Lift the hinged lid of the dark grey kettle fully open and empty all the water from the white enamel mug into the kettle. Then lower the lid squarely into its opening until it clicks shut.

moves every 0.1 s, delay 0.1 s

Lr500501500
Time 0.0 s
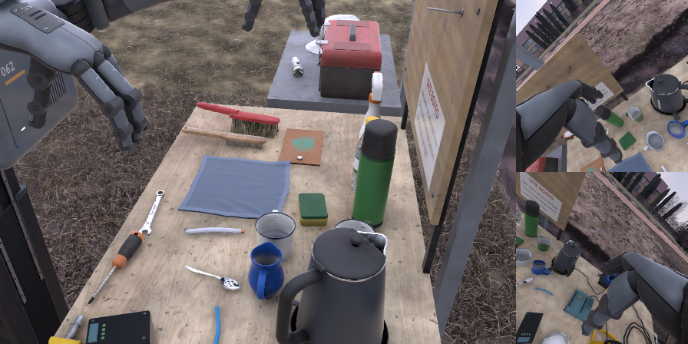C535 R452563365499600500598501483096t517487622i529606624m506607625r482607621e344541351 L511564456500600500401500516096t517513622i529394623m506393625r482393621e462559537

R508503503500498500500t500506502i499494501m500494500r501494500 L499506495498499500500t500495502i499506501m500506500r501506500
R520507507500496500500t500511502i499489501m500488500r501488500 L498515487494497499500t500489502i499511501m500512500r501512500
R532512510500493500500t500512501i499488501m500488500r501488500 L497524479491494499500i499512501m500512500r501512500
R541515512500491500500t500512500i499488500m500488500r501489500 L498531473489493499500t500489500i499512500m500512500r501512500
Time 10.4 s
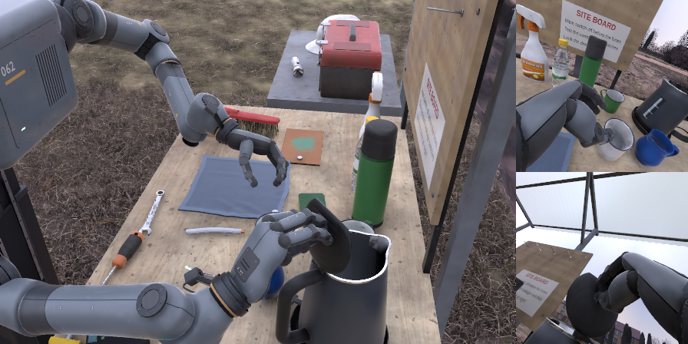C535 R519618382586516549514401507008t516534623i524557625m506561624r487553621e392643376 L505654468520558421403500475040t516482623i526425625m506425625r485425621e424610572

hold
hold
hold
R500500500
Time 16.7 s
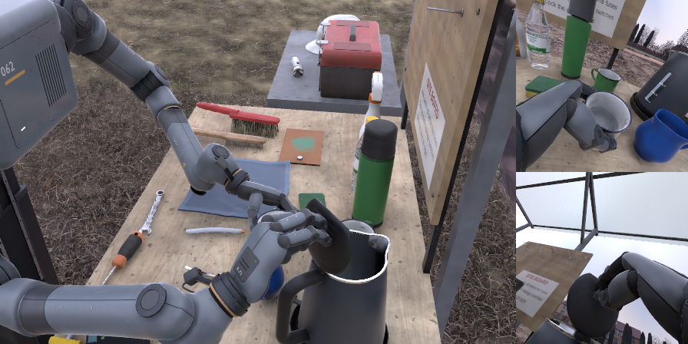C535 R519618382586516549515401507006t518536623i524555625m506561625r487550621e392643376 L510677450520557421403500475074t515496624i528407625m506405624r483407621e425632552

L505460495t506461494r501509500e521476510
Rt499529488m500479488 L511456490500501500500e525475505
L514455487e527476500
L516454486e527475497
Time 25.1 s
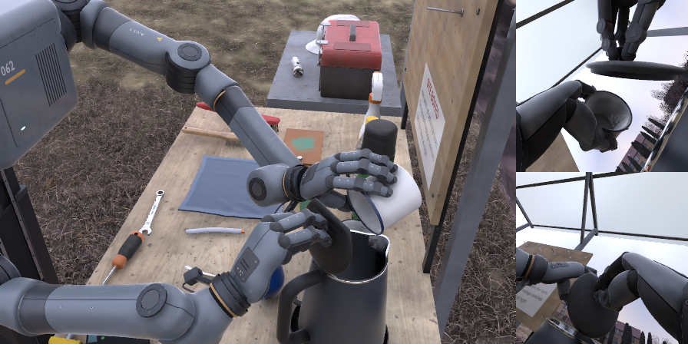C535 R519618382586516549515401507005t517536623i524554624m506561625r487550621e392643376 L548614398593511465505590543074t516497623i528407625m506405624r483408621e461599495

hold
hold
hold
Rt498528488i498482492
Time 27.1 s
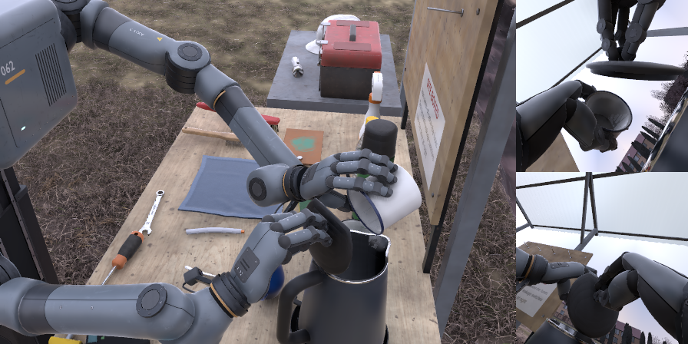C535 R519618382586516549515401507005t517536623i524555625m506561625r487550621e392643376 L548614398593511465505590543074t516497623i528407625m506405624r483408621e461599495

hold
hold
hold
hold
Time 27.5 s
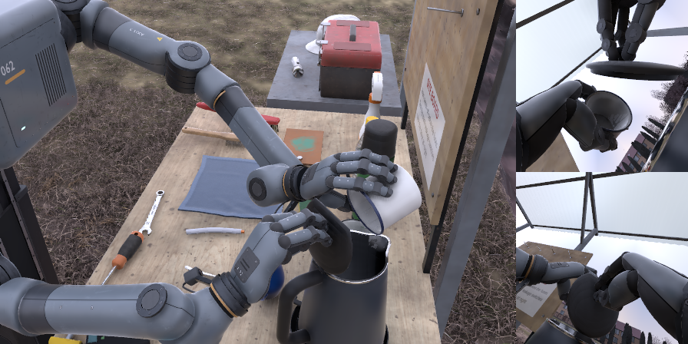C535 R519618382586516549515401507005t517536623i524555625m506561625r487550621e392643376 L548614398593511465505590543074t516497623i528407625m506405624r483408621e461599495

hold
hold
hold
hold
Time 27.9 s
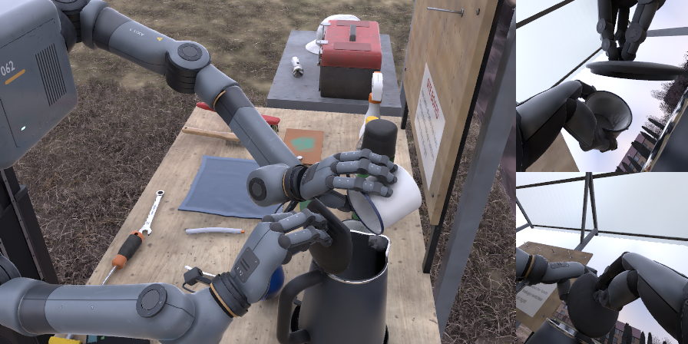C535 R519618382586516549515401507005t517536623i524555625m506561625r487550621e392643376 L548614398593511465505590543074t516497623i528407625m506405624r483408621e461599495

hold
hold
hold
hold
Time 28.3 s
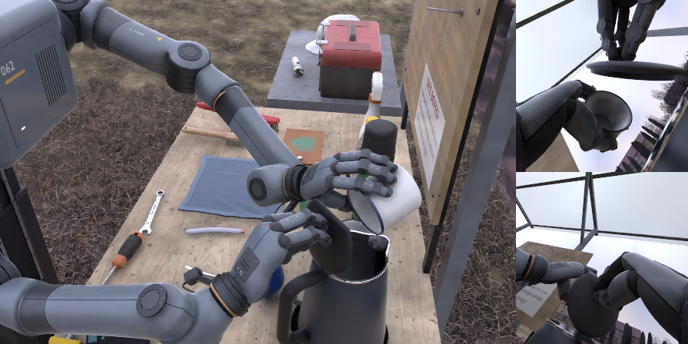C535 R519618382586516549515401507005t517536623i524555625m506561625r487550621e392643376 L548614398593511465505590543074t516497623i528407625m506405624r483408621e461599495

hold
hold
hold
hold
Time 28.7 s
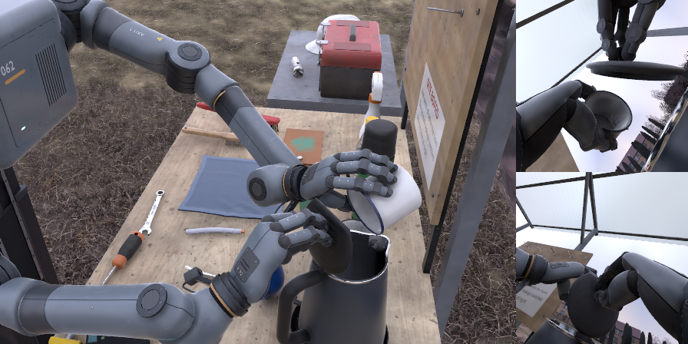C535 R519618382586516549515401507005t517536623i524555625m506561625r487550621e392643376 L548614398593511465505590543074t516497623i528407625m506405624r483408621e461599495

hold
L502500501498500504500
L504500502495500509500
L505501503493500513500
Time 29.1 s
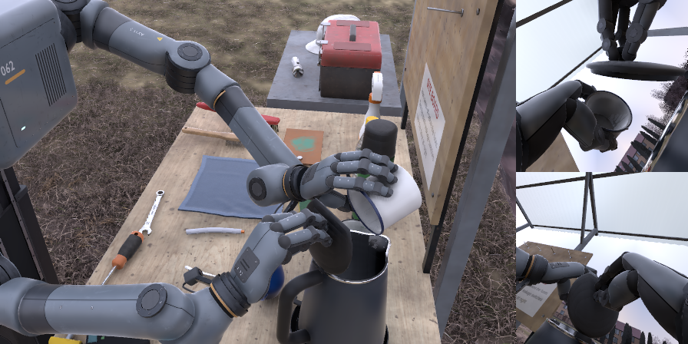C535 R519618382586516549515401507005t517536623i524555625m506561625r487550621e392643376 L549614398593513465503591541074t516497623i528407625m506405624r483408621e462599496

L505502503492500514500
L506503503491500515500
L506502503490500516500
L506502503490500517500
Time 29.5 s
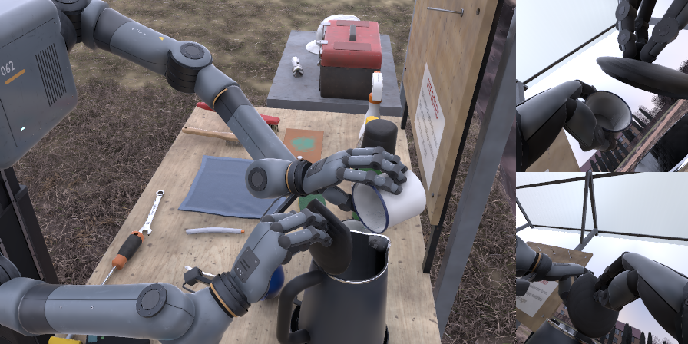C535 R519618382586516549515401507005t517536623i524555625m506561625r487550621e392643377 L551616400589527463484594530074t516497623i528407625m506405624r483408621e462600498

L507502504491500517500e502501505
L507502504491500516500e501500505
L507500504490500516500e501501504
L506501504490500516500e501502504
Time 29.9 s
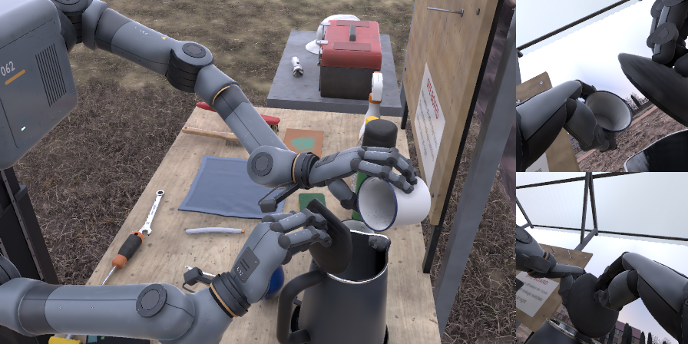C535 R519618382586516549515401507005t517536623i524555625m506561625r487550621e392643376 L554617401580543457461590517074t516497623i528407625m506405624r483408621e462601500

L506500504491500516500
L506500503491500516500
L506499503491499516500
L505499502491500516500
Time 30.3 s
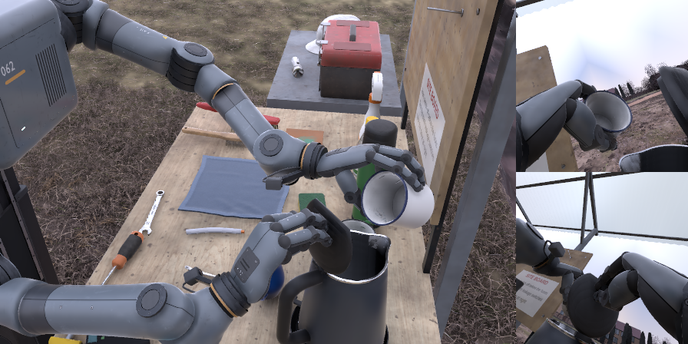C535 R519618382586516549515401507005t517536623i524555625m506561625r487550621e392643376 L556618403568554450439579505074t516497623i528407625m506405624r483408621e462602502

L504498502490500516500
L502499504490499516500
L500501505491500517500
L499502507491500517500
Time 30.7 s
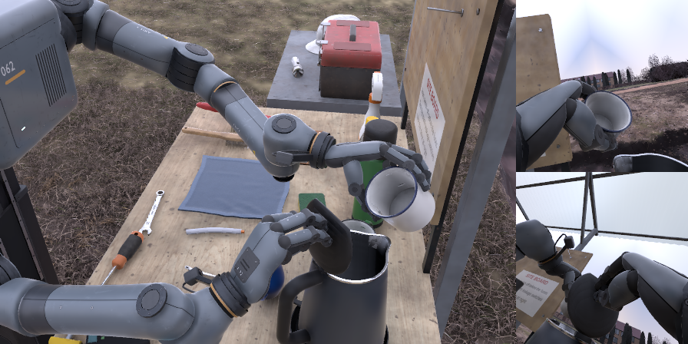C535 R519618382586516549515401507005t517536623i524555625m506561625r487550621e392643376 L557618404553561442422562494074t516497623i528407625m506405624r483408621e462602503

L497502508491499516500e503495513
L496502509491499516500e503495514
R501500500500500499500 L494503510490500516500e503496516
R503499501498500502500 L488504517490499516500
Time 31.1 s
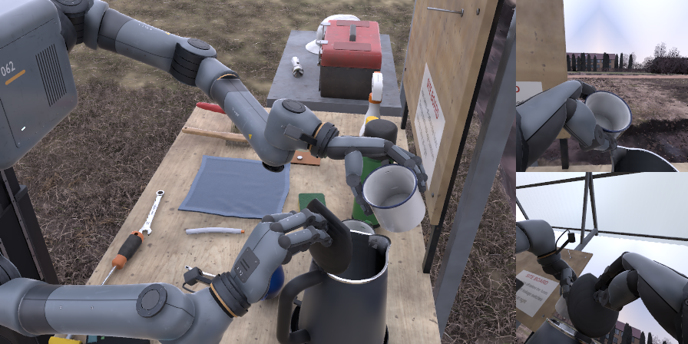C535 R519618382586516549515401507005t517536623i524555625m506561625r487550621e392643376 L556619407538564433409540486074t516497623i528407625m506405624r483408621e463601508

R506498502495500507500 L479505525491499516500
R509497504492500511500t498529487i499483493 L470504532493499513500
R511497505491500513500 L464504536494499510500e489506551
R512498506490500514500 L462506538495499508500e485505552
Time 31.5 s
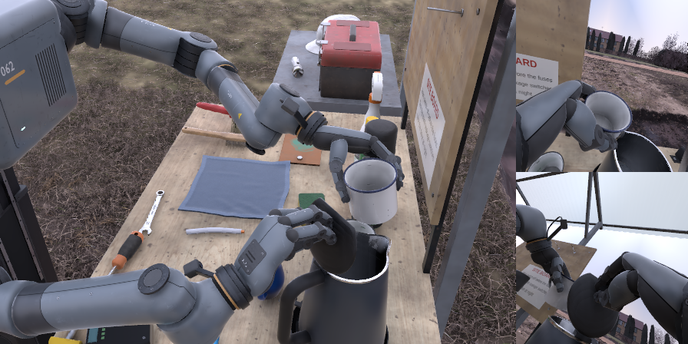C535 R522617383582531548528405514005t517535623i524554625m506561625r487550621e391637365 L544622418524561424403514481074t515497623i528407625m506405624r483408621e461603529

R512499506490500515500 L462508538496499507500e481506549
R512500507490500515500e509449455 L464516536497499507500e478509543
R513500508490500515500 L466524533497499506500e475512537
R513501508490500515500 L471535527e474517529
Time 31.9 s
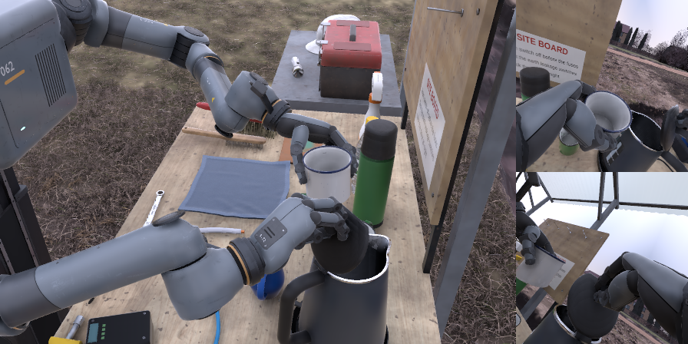C535 R527618386571556542549417526005t517535623i524554625m506561625r487550621e395615346 L528627434519559421403503478074t515497623i528407625m506405624r483408621e452607548

R512503507490500515500 L476543522499499501500e473523520
R511504506490500515500 L480548518499499501500e473526513
R511505506490500515500 L482549516e473526509
R511506506489500515500 L483550515e473526506
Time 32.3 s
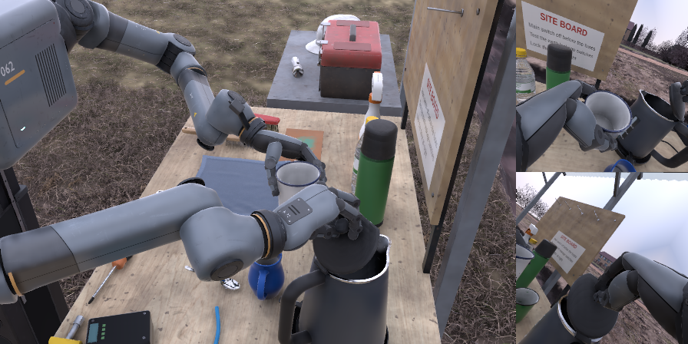C535 R530620388557574534565433535005t516535623i524553625m506561625r487550621e402596340 L519642442519558421403500477074t515497623i528407625m506405624r483408621e443615553

R511507506489500515500 L484548514500499500500e472525503
R510508506490500515500 L486544511e474523500
R510509506490499515500 L489540509500499500500e477521497
R509510505490499515500 L494535505e482518494
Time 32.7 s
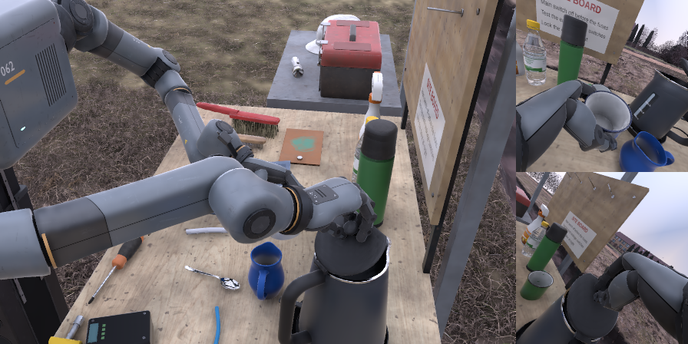C535 R534623390538590522579456543005t516535623i524553625m506561625r487550621e412591344 L512663448520558421403500476074t515497623i528407625m506405624r483408621e431625555

R508510505491499514500 L498530502e487516491
R507510504491499513500 L499524500e490513491
R506509504492499511500 L499518500t505456492e493510493
R505508503493500509500 L500509500e496505496
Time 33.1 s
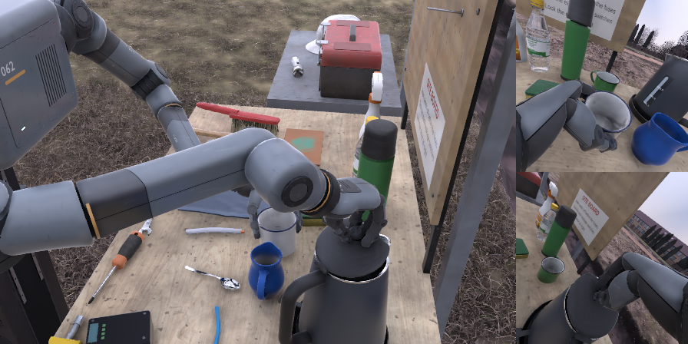C535 R537627392516598510586481548005t516535623i524554625m506561625r487550621e423587351 L510676450520558421403500475074t515497623i528407625m506405624r483408621e425633552

R504507502494500508500 L500503500e499501498
R503508502495499508500
R503509501495499507500
R502510501496499504500
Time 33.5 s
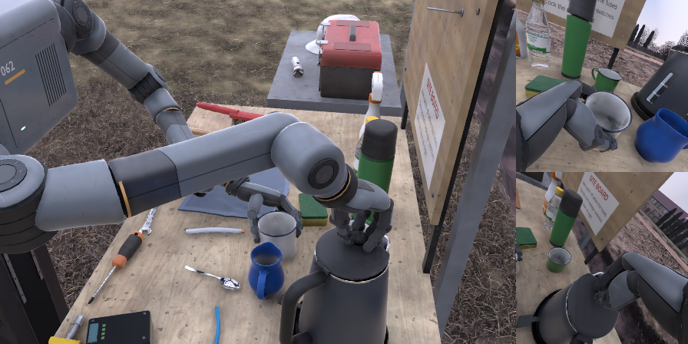C535 R538630393501600502588499548005t515535623i524553625m506561625r487550621e431585358 L510679450520558421403500475074t516497623i528407625m506405624r483408621e424634550

R501512500t501530486i499486493
R500515499
R500517499
R501518499t506535483i498481491m500487495
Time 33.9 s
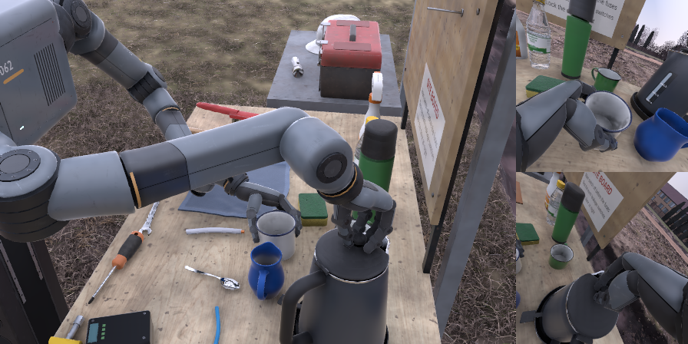C535 R538631393498600499588503548005t515535623i524552624m506560625r487550621e433584360 L509678450520558421403500475074t516497623i528407625m506405624r483408621e424634550

R501517499
R501510499
R501503499
R501502499 L502501499
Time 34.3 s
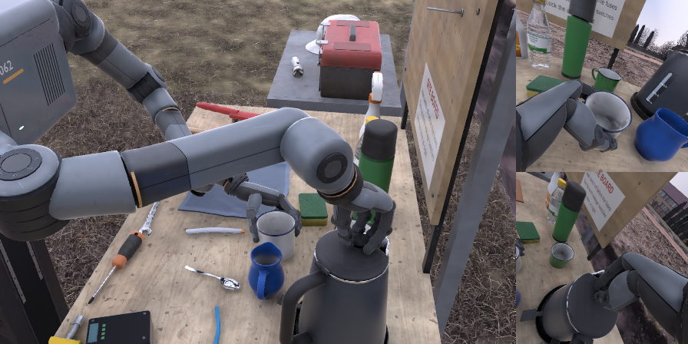C535 R538631393497600498587504549005t516536623i524553624m506561625r487550621e433584361 L509679450520557421403500475074t516497623i528407625m506405624r483408621e424634550

hold
hold
R500501499t504527489i499486493m500490496 L501502500t503467496i499517500m500511500r500504500
Rt501509497i500495498m500496499 L501504500t501488500i500506500m500504500r500501500
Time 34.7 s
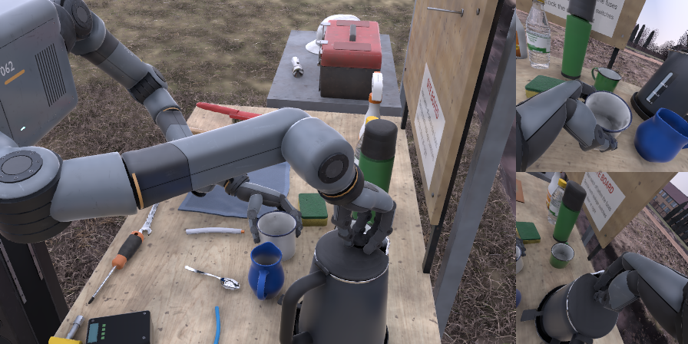C535 R538631393497600498587504549005t516536623i524552624m506561625r487550621e433584361 L510679450520558421403500475074t516497623i528407625m506405624r483408621e424634550

R501500499t500499500i500501500m500501500r500501500 Lt499500500i500499500m500499500r500499500
Rt500499500r500502500 Lt499501500i500499500r500498500
Rt500498500i500501500m500502500r500503500 Lt499501500i500499500m500498500r500498500
Rt500498500i500502500m500502500r500503500 Lt499501500i500499500m500498500r500497500
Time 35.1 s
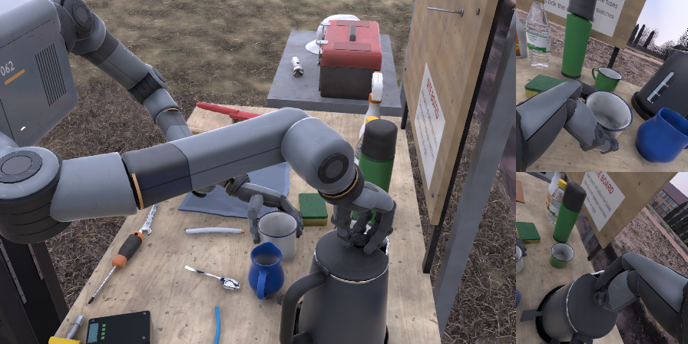C535 R538631393497600498587504549008t516534623i524555624m506563626r487551621e433584360 L510679450520558421403500475078t517499623i528405624m506404624r483407621e424634550

R500500499t500495500i501507500m500505499r499507500 Lt499505500i500495500m500494500r499494500
R500498499t500488500i502516500m500511499r499516500 Lt500512499i501490499m500490500r499490500
R500490499t500482500i502522499m500514499r498520500 Lt501513498r499493500
R500480500t500483500i502521500m500515500r498520500 L499499501t501508498r499494500
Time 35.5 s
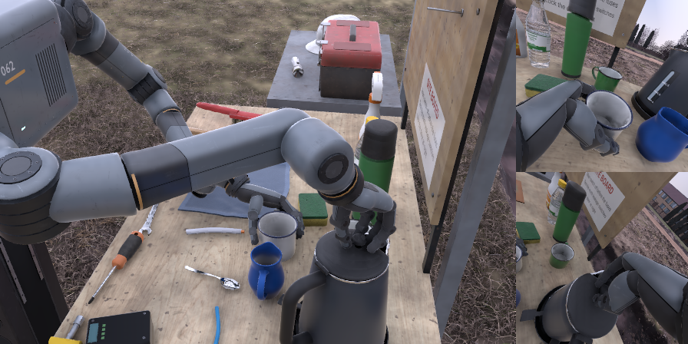C535 R538631393497600498587504549021t516528623i525562624m506569625r486560621e433584360 L510680450520558421403500475091t516506623i529398624m506398624r483400621e423634550

R498469500t500484500i502517500m500515500r499514500 L498494506r500496500
R494462499t500485500i501515501m500516500r498518500 L496488513
R487461495t500483500i501515500m500517500r498517500 L495482520
R481464490t501483500i501513501m500517500r498517499 L493477525
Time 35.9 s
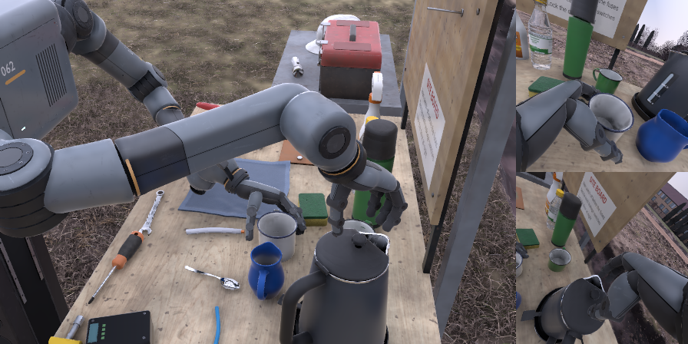C535 R538619392497600498587503549064t516507623i527587625m506588625r484583622e432580359 L509677452520558421403500475096t517513621i529394623m506393624r482394621e423632553

R480469488t501485498i501514498m500513499r499513499e485485484 L493471527e497473532
R482476489 L493467527e498468532
R489487494m500503500r499506500 L494465523e499468528
R496496498r500505500 L495466517e499470523
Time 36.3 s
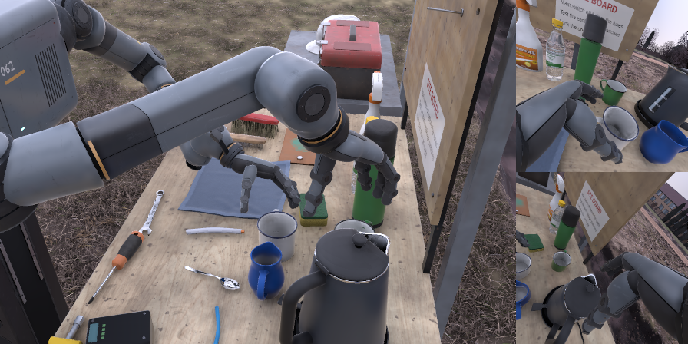C535 R529605387498600498587503549096t517488622i529602625m506607624r482603621e426574352 L506663465521558421403500475096t517514621i529394623m506393624r482393621e421618568

L498468512e502473517
L499473507e502477512
L499484503
hold
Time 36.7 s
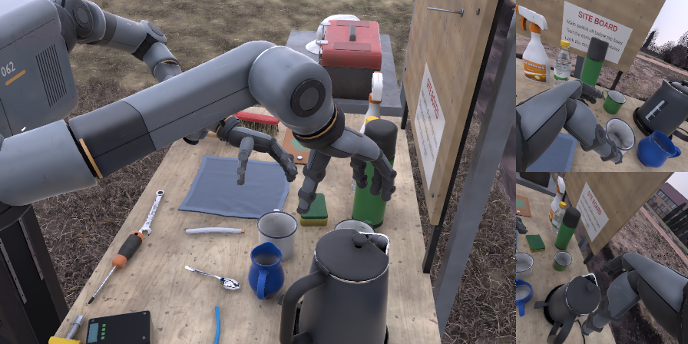C535 R529605387497600498587503549096t517487622i529602625m506607625r482607621e426574352 L505652469520558421403500475096t517514621i529394623m506393624r482393621e422610573

hold
hold
hold
hold
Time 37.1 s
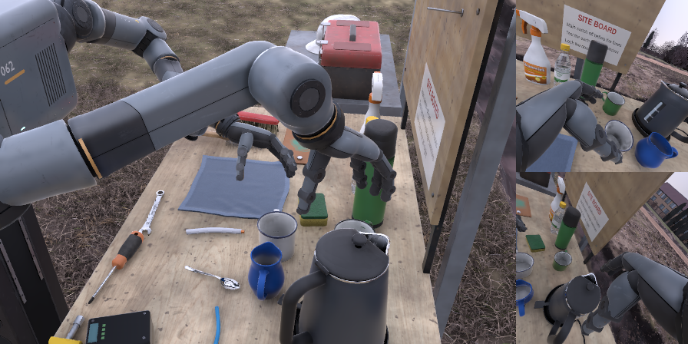C535 R529605387497600498587503549096t517487622i529602625m506607625r482607621e426573352 L505650469520558421403500475096t517514621i529394623m506393624r482393621e422609574

hold
hold
hold
hold
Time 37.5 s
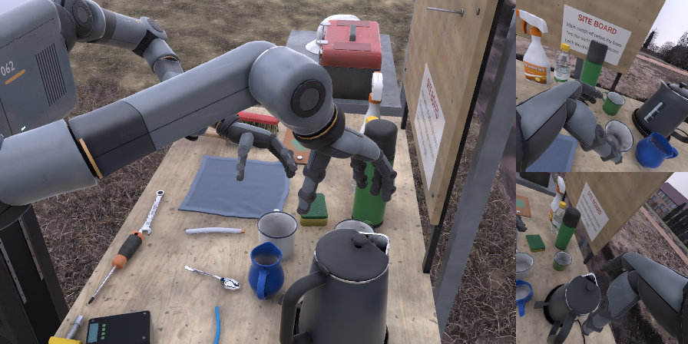C535 R529605387497600498587503549096t517487622i529602625m506607625r482607621e426573352 L505650469520558421403500475096t517514621i529394623m506393624r482393621e422609574

hold
hold
hold
hold
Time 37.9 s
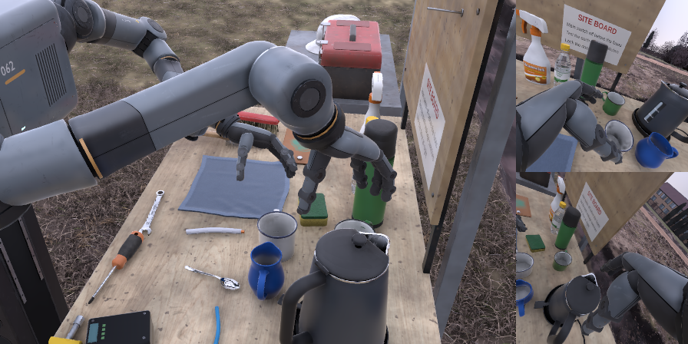C535 R529605387497600498587503549096t517487622i529602625m506607625r482607621e426573352 L505650469520558421403500475096t517514621i529394623m506393624r482393621e422609574

hold
hold
hold
hold
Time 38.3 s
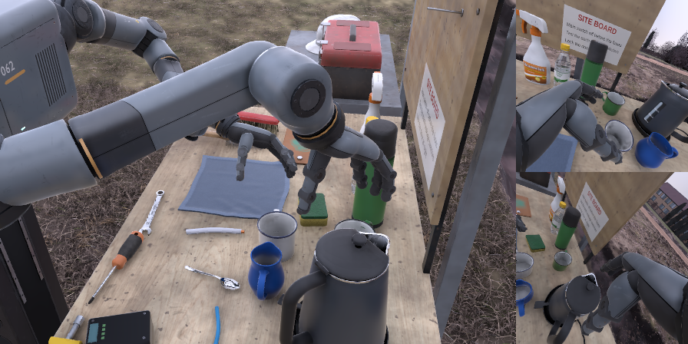C535 R529605387497600498587503549096t517487622i529602625m506607625r482607621e426573352 L505650469520558421403500475096t517514621i529394623m506393624r482393621e422609574

hold
hold
hold
hold
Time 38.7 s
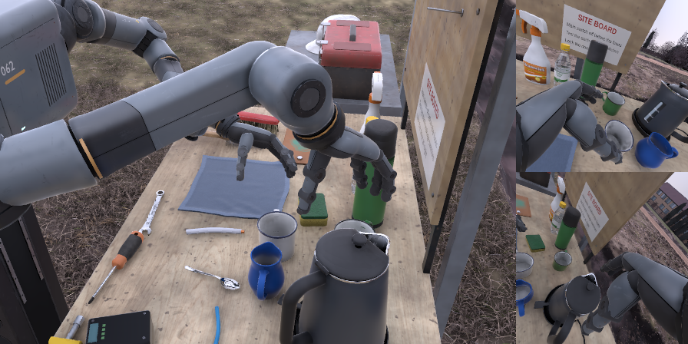C535 R529605387497600498587503549096t517487622i529602625m506607625r482607621e426573352 L505650469520558421403500475096t517514621i529394623m506393624r482393621e422609574

done
